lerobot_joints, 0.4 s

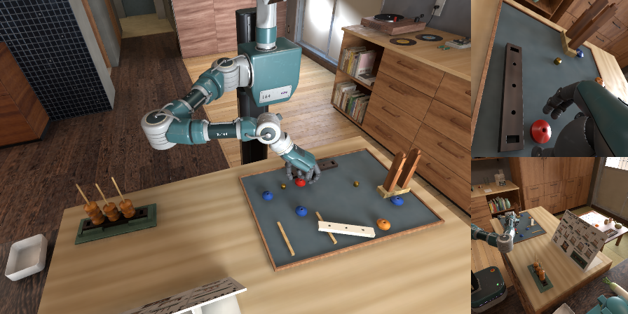R joints 78 55 -81 124 77 -55 10, 449 -44 836, 1 1 -100, 50 87 2, 46, tips 15 16 125, 23 77 126, 7 78 126, -10 40 66, -22 39 59. Torso joints 559. Base. Camera 980 -398 1444, -74 20 -64, 30 95 -6
{"j1.pos": 77.6, "j2.pos": 54.7, "j3.pos": -81.0, "j4.pos": 123.6, "j5.pos": 77.3, "j6.pos": -55.5, "j7.pos": 9.6, "grip.pos": 48, "thumb_x.pos": 15.2, "thumb_y.pos": 16.4, "thumb_z.pos": 124.8, "index_x.pos": 23.5, "index_y.pos": 77.3, "index_z.pos": 125.9, "middle_x.pos": 6.6, "middle_y.pos": 78.0, "middle_z.pos": 125.8, "ring_x.pos": -9.5, "ring_y.pos": 40.0, "ring_z.pos": 65.7, "little_x.pos": -21.7, "little_y.pos": 39.3, "little_z.pos": 59.4, "t1.pos": 558.8, "forward.pos": 0.0, "left.pos": 0.0, "turn_left.pos": 0.0}

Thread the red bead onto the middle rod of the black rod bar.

{"j1.pos": 76.0, "j2.pos": 54.7, "j3.pos": -81.8, "j4.pos": 123.3, "j5.pos": 75.4, "j6.pos": -54.2, "j7.pos": 9.4, "grip.pos": 46, "thumb_x.pos": 15.2, "thumb_y.pos": 19.4, "thumb_z.pos": 124.8, "index_x.pos": 23.5, "index_y.pos": 74.3, "index_z.pos": 125.9, "middle_x.pos": 6.6, "middle_y.pos": 75.0, "middle_z.pos": 125.8, "ring_x.pos": -9.6, "ring_y.pos": 40.4, "ring_z.pos": 65.6, "little_x.pos": -21.5, "little_y.pos": 39.3, "little_z.pos": 59.0, "t1.pos": 558.8, "forward.pos": -0.1, "left.pos": -0.2, "turn_left.pos": 0.0}
